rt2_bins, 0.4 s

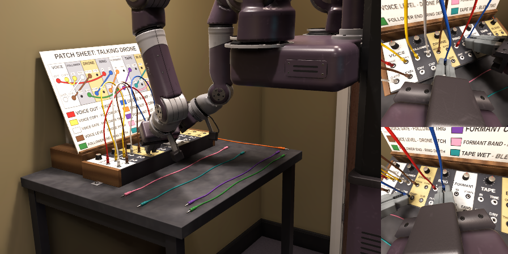R 489 -19 69, 73 30 -61, 38 -92 0, 6. L 450 82 71, 68 -39 -62, -49 -87 1, 6. Base. Camera -342 953 409, 58 -78 -24, -80 -59 -3

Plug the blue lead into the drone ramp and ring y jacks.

0 125 127 127 128 128 128 254 126 130 128 129 127 128 255 128 128 128
